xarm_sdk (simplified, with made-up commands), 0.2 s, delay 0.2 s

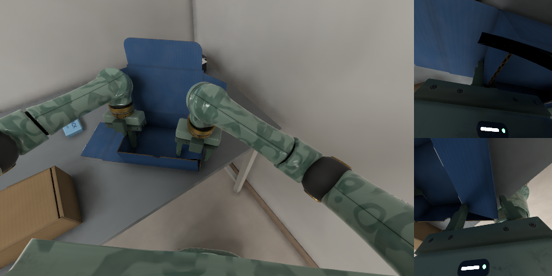R 406 70 66, -6 20 -98, -4 -98 -20, 72. L 456 291 17, -32 1 -95, -3 -100 0, 3. Base. Camera 142 5 545, 56 5 -83, 9 -100 0
right.set_servo_cartesian([406.3, 70.4, 66.2, -168.5, 4.0, -1.6])
right.set_gripper_position(553)
left.set_servo_cartesian([455.6, 291.0, 17.3, -180.0, 18.4, -1.7])
left.set_gripper_position(20)
base.move(0.0, 0.0, 0.0)

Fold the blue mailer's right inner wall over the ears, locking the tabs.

right.set_servo_cartesian([408.7, 65.2, 51.4, -181.3, 15.2, -3.1])
right.set_gripper_position(418)
left.set_servo_cartesian([453.5, 291.2, 8.7, -179.9, 19.2, -1.7])
left.set_gripper_position(0)
base.move(-0.1, 0.0, 0.0)
